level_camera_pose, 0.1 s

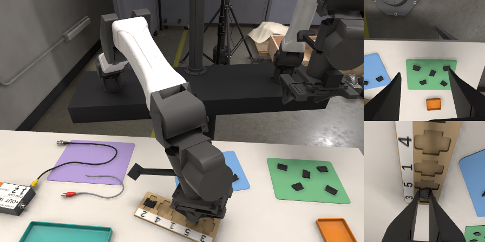R 16 482 273, 31 94 -16, 41 2 91, 17. L 287 345 501, 1 100 -3, 100 -1 4, 75. Camera 513, -1 64 77, 100 1 0
R504621318531594484541502591017 L572586375501600497600499504075

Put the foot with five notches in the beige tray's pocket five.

R504621318530594485543501590016
